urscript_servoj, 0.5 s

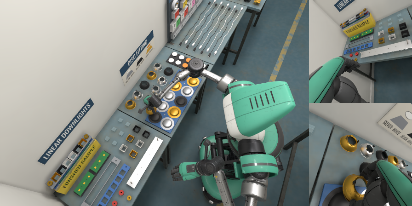R joints 111 41 -94 90 66 -99 100, 612 -225 57, -13 6 -99, 58 -81 -13, 38, tips 15 10 124, 16 83 125, 6 44 67, -9 41 59, -21 40 54. L joints 107 73 -49 135 88 -101 59, 413 220 238, 0 0 -100, -100 0 0, 96, tips 15 12 123, 21 -106 124, 4 -106 125, -13 -107 122, -28 -104 102. Torso joints 139. Base. Camera 488 451 1318, 7 -49 -87, -100 -2 -7
servoj([1.9410, 0.7100, -1.6446, 1.5638, 1.1504, -1.7296, 1.7370]) # right
rq_move(154) # right
set_thumb([0.015, 0.010, 0.124]) # right
set_index([0.016, 0.083, 0.125]) # right
set_middle([0.006, 0.044, 0.067]) # right
set_ring([-0.009, 0.041, 0.059]) # right
set_little([-0.021, 0.040, 0.054]) # right
servoj([1.8725, 1.2737, -0.8632, 2.3606, 1.5315, -1.7706, 1.0217]) # left
rq_move(0) # left
set_thumb([0.015, 0.012, 0.123]) # left
set_index([0.021, -0.106, 0.124]) # left
set_middle([0.004, -0.106, 0.125]) # left
set_ring([-0.013, -0.107, 0.122]) # left
set_little([-0.028, -0.104, 0.102]) # left
set_torso([0.139])
set_base([0.000, 0.000, 0.0000])

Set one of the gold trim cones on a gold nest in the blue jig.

servoj([2.1103, 0.8303, -1.8220, 2.0353, 1.2966, -1.9188, 2.3440]) # right
rq_move(194) # right
set_thumb([0.016, 0.021, 0.123]) # right
set_index([0.016, 0.073, 0.125]) # right
set_middle([0.006, 0.045, 0.063]) # right
set_ring([-0.010, 0.042, 0.056]) # right
set_little([-0.021, 0.041, 0.052]) # right
servoj([1.8669, 1.2781, -0.8654, 2.3653, 1.5286, -1.7654, 1.0223]) # left
set_torso([0.140])
set_base([0.000, 0.000, 0.0007])
